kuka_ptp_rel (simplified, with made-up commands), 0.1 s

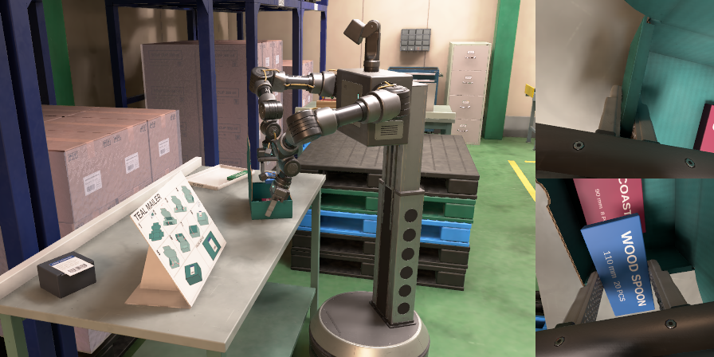R joints 97 7 -115 106 -69 1 103, 454 -89 965, 0 -8 -100, 99 -10 0, 53. L joints 84 16 -119 106 -56 -38 -13, 512 118 878, 40 -6 -91, -14 -99 0, 9. Torso joints 828. Base. Camera 915 1908 1589, -21 -93 -30, -97 22 -1

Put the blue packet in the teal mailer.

R: PTP_REL {A1 -0.49, A2 -2.67, A3 0.10, A4 -3.60, A5 0.34, A6 1.02, A7 0.17}
R: GRIP(50.1)
L: PTP_REL {A1 0.23, A2 0.01, A3 0.10, A4 0.19, A5 -0.25, A6 0.17, A7 0.24}
L: GRIP(7.1)
SET_torso({t1 -2.1})
